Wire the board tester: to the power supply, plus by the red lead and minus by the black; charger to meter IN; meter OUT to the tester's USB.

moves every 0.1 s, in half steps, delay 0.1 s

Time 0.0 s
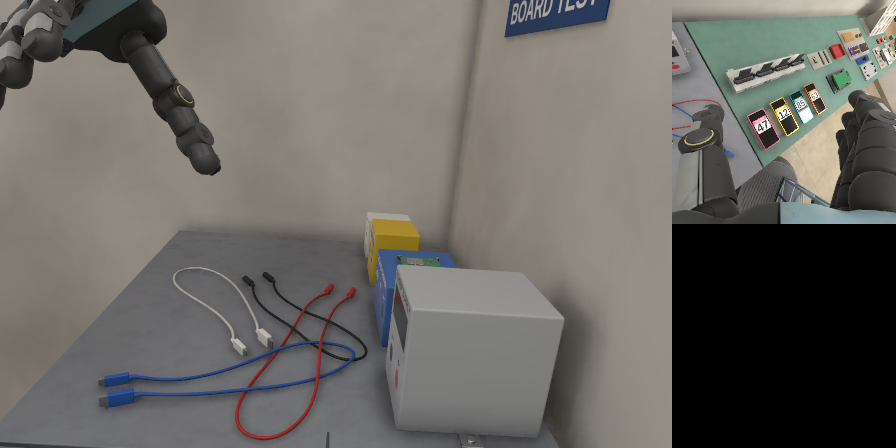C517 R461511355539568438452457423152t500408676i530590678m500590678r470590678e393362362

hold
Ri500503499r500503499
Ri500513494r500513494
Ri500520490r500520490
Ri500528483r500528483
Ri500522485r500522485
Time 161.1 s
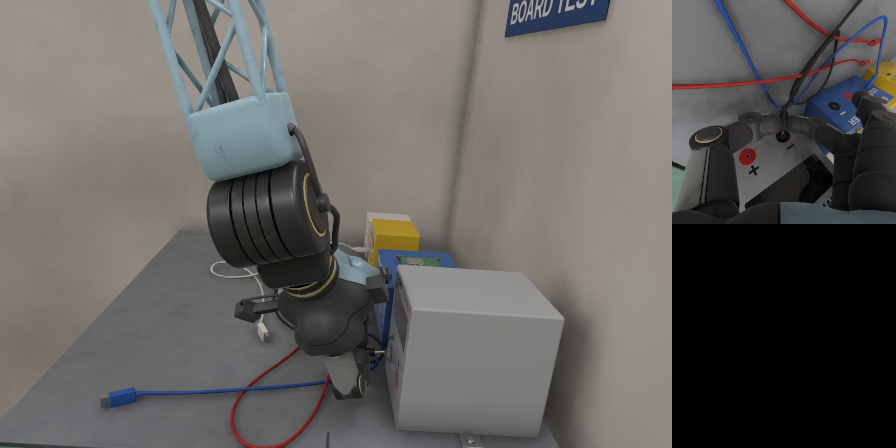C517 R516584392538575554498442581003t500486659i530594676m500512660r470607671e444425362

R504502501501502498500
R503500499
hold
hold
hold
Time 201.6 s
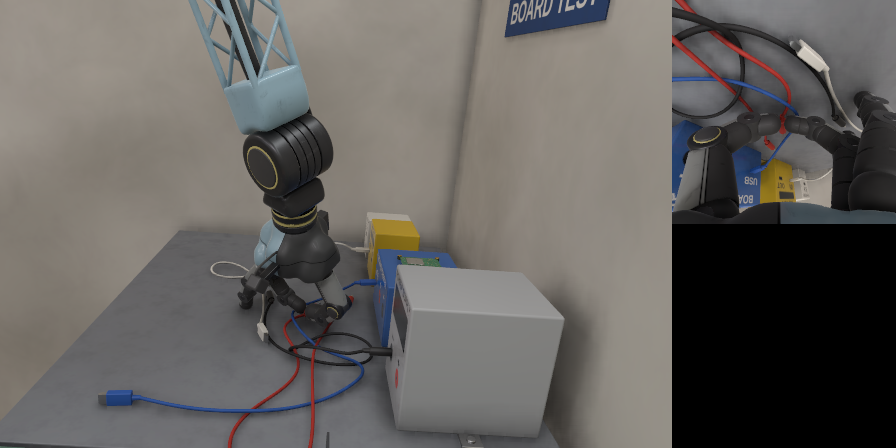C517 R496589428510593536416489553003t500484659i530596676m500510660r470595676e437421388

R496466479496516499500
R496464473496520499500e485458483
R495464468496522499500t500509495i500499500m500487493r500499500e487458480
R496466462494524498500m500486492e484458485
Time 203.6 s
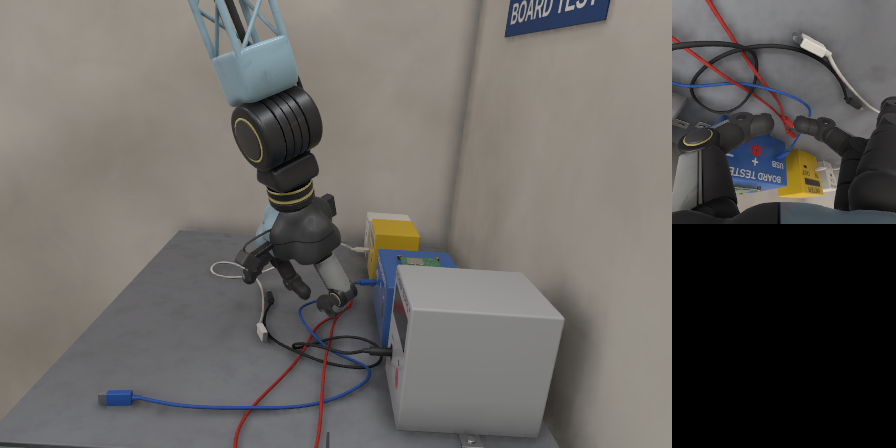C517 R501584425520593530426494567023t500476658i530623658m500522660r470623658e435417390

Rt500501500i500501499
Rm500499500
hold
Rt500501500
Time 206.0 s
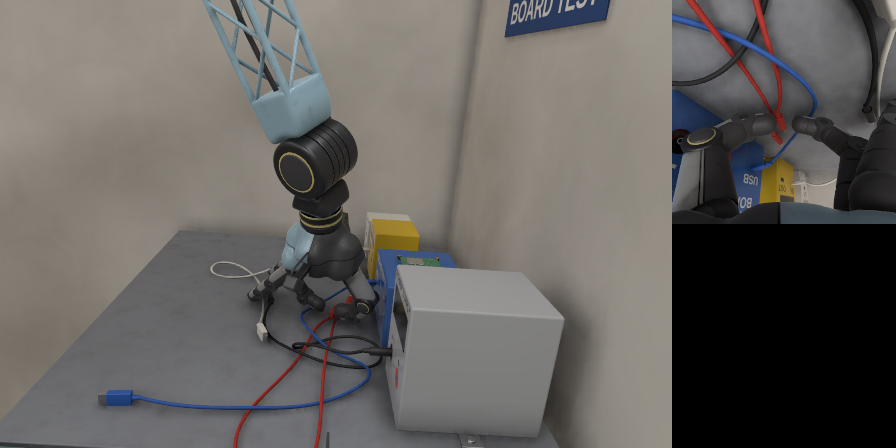C517 R506592435512593534411495545018t500479657i530624657m500520660r470625657e438429397

Rt500505500m500495500
R497500501
R495498502m500496500
R492498503t500501499m500496498
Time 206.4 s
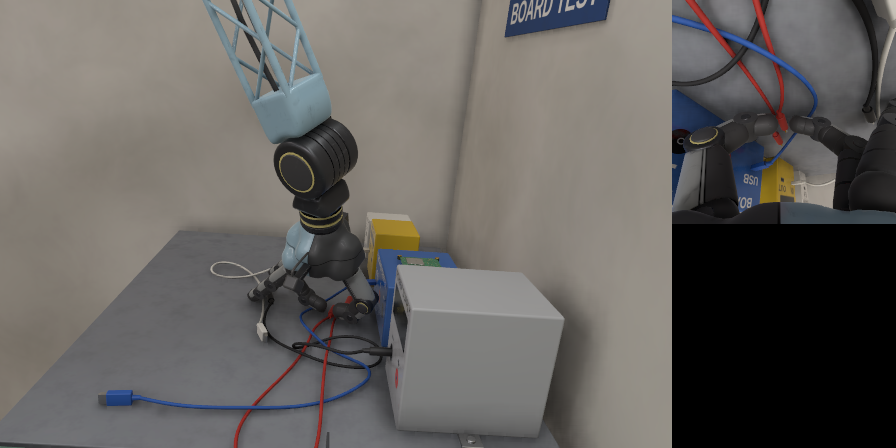C517 R505592435512593534411495545010t500482657i530624657m500515660r470625657e437428397

R490500504t500507496i500497502m500486492r500497502
R487502506t500501500i500500499m500499500r500500499
R490502504t500503498i500500499m500495498r500499500
R492502503t500509495i500499500m500488494r500494505
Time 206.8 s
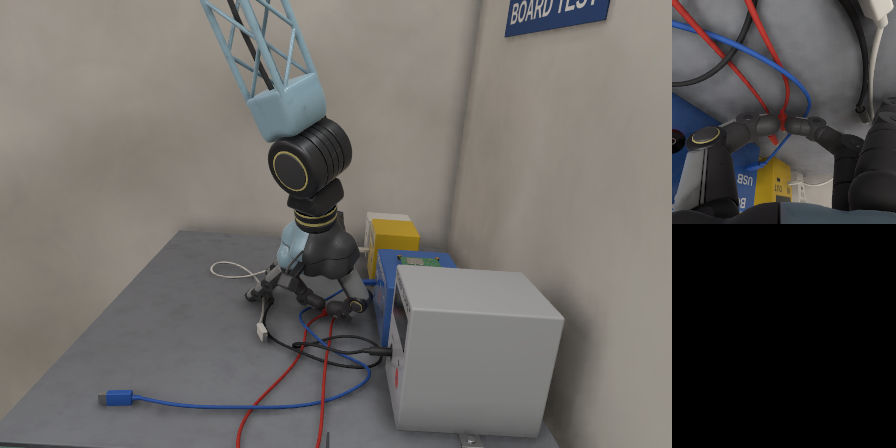C517 R503592436512593534411495545004t500483657i530620661m500511658r470623658e437427397

R497504503t500511494i500496503m500485491
Rt500509495i500494505m500487493r500492506
Rt500508496i500493505m500490496r500492506
Rt500506497i500492505m500494499r500492505
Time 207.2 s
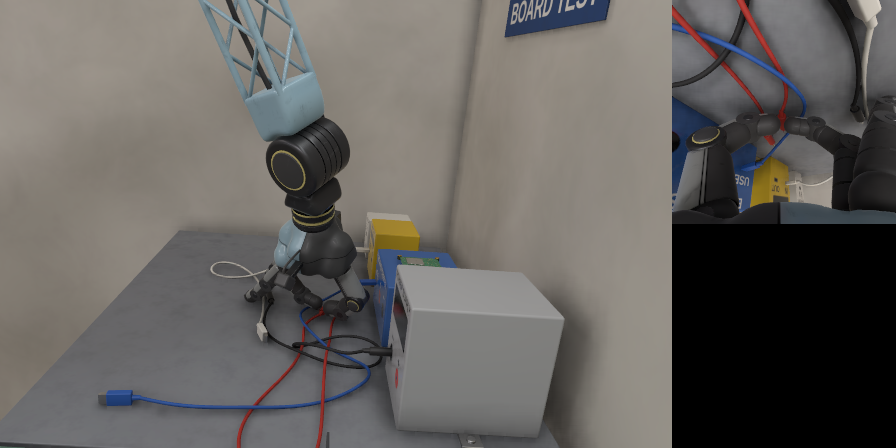C517 R502592437510593534411494545003t500483658i530617664m500509657r470615664e437428398

Rt500506497i500492506m500496500r500492505
Rt500505497i500496503m500497500r500493504
R502504501t500503498i500497502m500500501r500501500
R502502501t500500498i500499500m500505502r500510493
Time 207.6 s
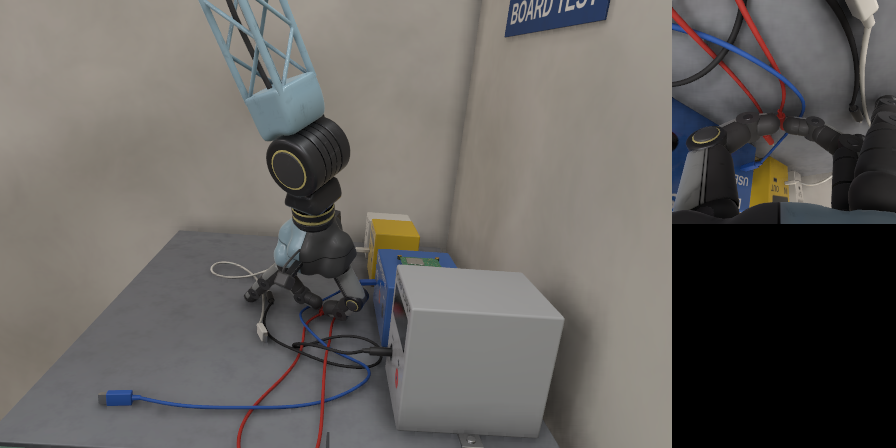C517 R502591437510593534411493545003t500483659i530615665m500509658r470606670e437427398

R502502501t500498499i500508493m500508502r500514490
R502502501500498496500t500497500i500509492m500508502r500513490
R503502499501492496500i500510492
R503502499501484498500i500509492m500504501r500505496
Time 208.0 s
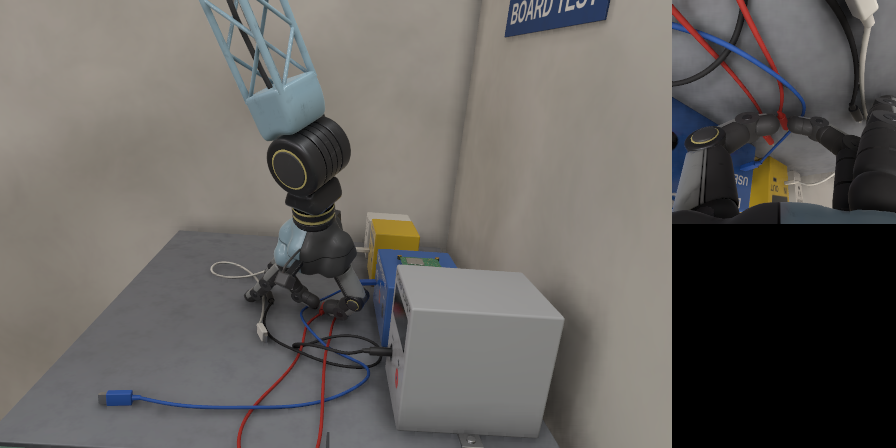C517 R502591437510593534410494543011t500482658i530618663m500516660r470621660e437428397

R503502499500480500500t500499500i500508492r500503498
R500502500500480500500
R500502500i500504496
Ri500505496
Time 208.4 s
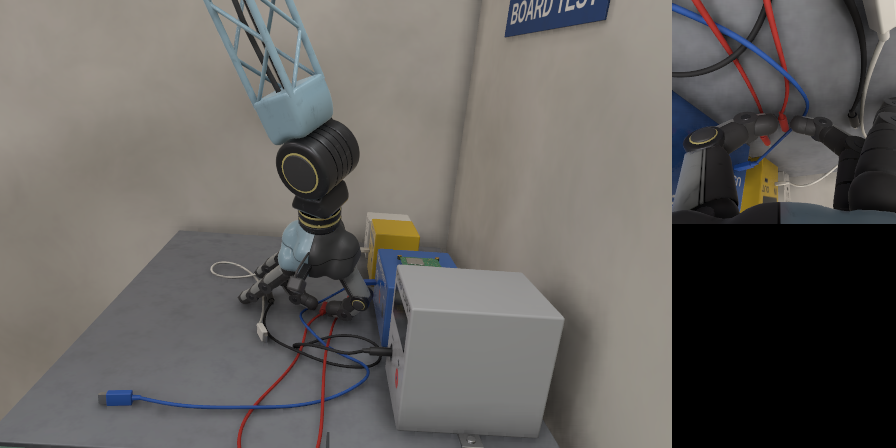C517 R502592437505593536405494531015t500481658i530622659m500518660r470625657e438429397

R500502500500500500500
Ri500503497
Ri500499500m500500501
Ri500499501m500499500
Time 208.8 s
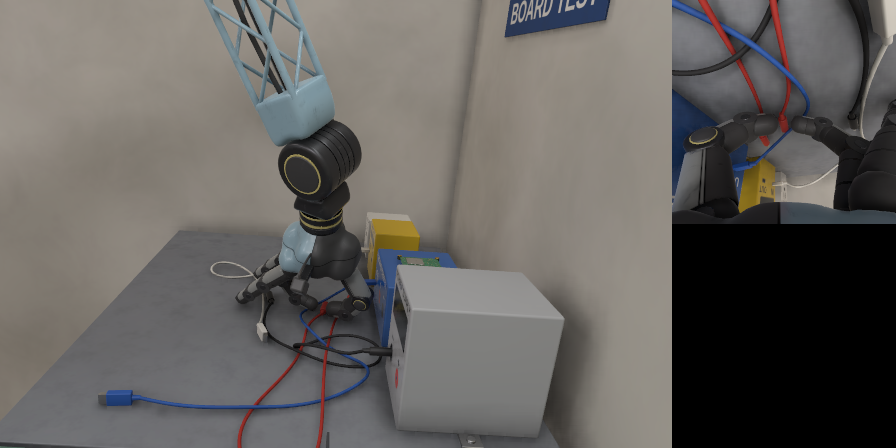C517 R502592437505593536405494530015t500481658i530626656m500519660r470625657e438430397

R499500502500498500500
R499500504500490500500
R500502506500482500500
hold
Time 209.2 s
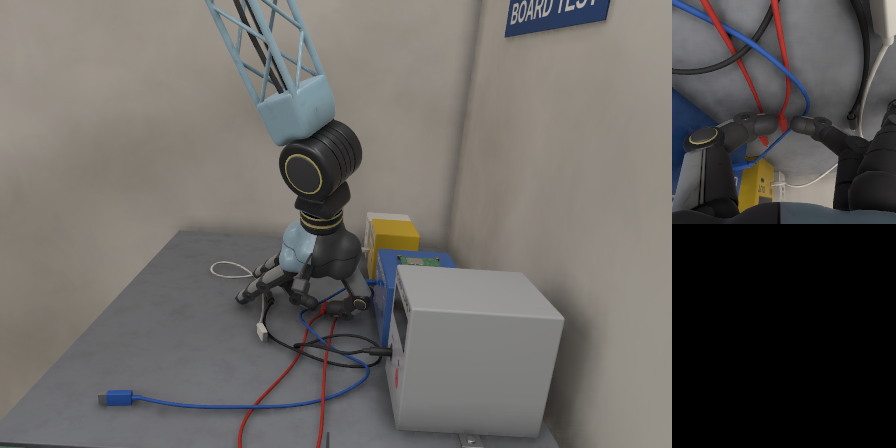C517 R502592437504593536404494526014t500481658i530625657m500518660r470625657e438431397

R501502503500496500500
hold
hold
Rt500503501m500496500
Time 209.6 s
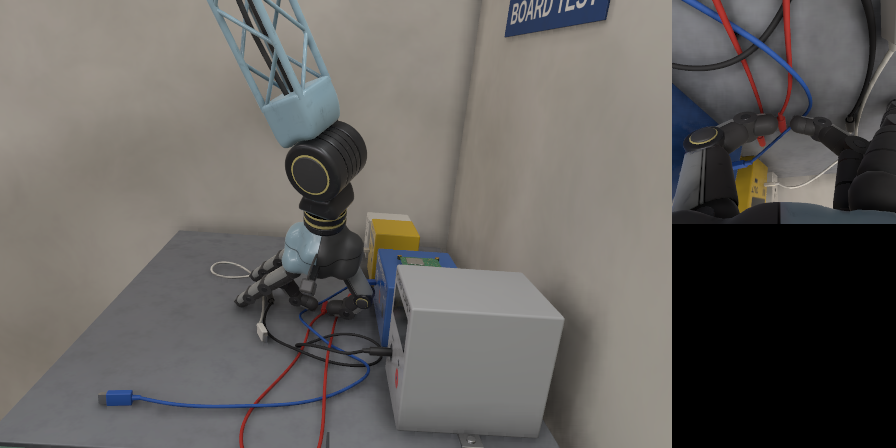C517 R502592438502593536403494522014t500481657i530625657m500518660r470625657e438431397

Rt500504501m500495500
Rt500504500m500495500
Rt500504500m500495500
Rt500504500m500495500
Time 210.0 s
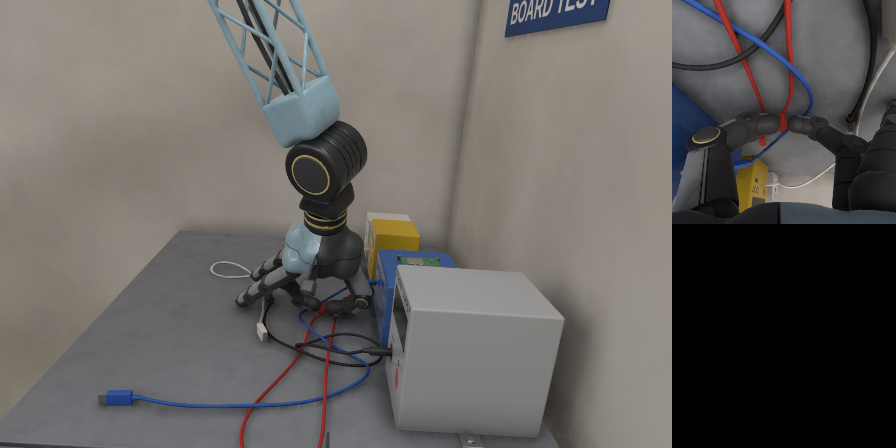C517 R503592438503593536403494522006t500484658i530625657m500513660r470625657e438431397

Rt500499500m500499500
Rt500502498i500498502m500495497r500498501
Rt500503498i500493506m500493496r500494505
Ri500493506r500493506
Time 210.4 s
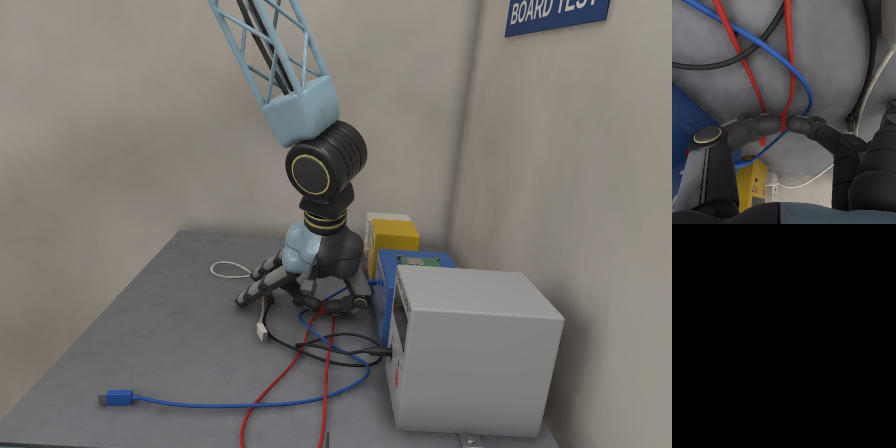C517 R502592438502593536403494522004t500484658i530624658m500512660r470623658e438431397

Ri500492506r500492506
Ri500492506r500492506
Ri500492506r500492506
Ri500492506r500492505
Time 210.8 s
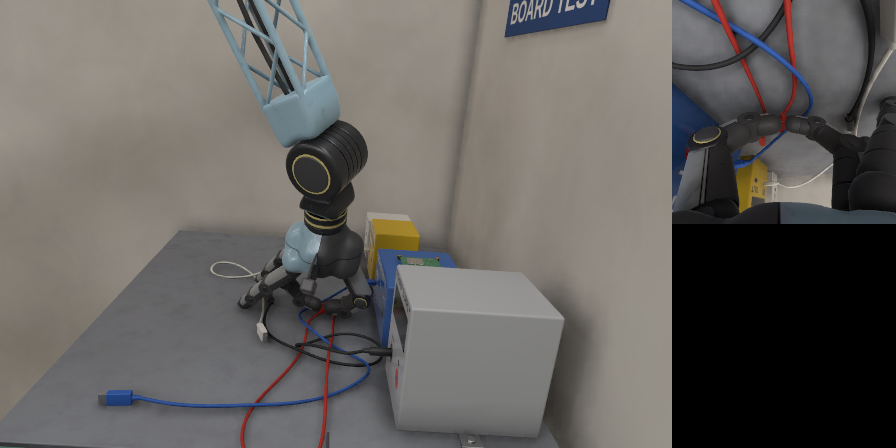C517 R502592438502593536403493522004t500484658i530619662m500511660r470614666e438431397

Rr500492505
hold
Ri500492506r500494503
R502500501t500506497m500490495r500497502
